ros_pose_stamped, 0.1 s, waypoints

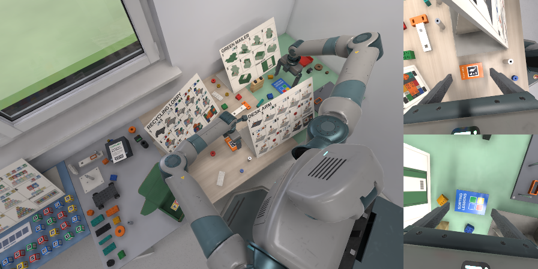R 319 -786 71, 0 0 -100, -93 38 0, 128. L 399 -279 78, -8 -15 -98, -90 44 0, 115. Base. Camera 207 168 1197, 29 -31 -91, -84 -54 -8
right_pose: {position: {x: 0.3193, y: -0.7861, z: 0.0709}, orientation: {x: 0.557, y: -0.830, z: 0.001, w: 0.001}}
right_gripper: {position: 0.1280}
left_pose: {position: {x: 0.3993, y: -0.2791, z: 0.0782}, orientation: {x: 0.527, y: -0.846, z: 0.045, w: 0.074}}
left_gripper: {position: 0.1155}
base: {forward: 0.0000, left: 0.0000, turn_left: 0.000}

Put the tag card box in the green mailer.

right_pose: {position: {x: 0.3194, y: -0.7863, z: 0.0708}, orientation: {x: 0.560, y: -0.829, z: 0.001, w: 0.002}}
left_pose: {position: {x: 0.3978, y: -0.2791, z: 0.0224}, orientation: {x: 0.527, y: -0.846, z: 0.045, w: 0.074}}
base: {forward: -0.0001, left: -0.0011, turn_left: 0.000}
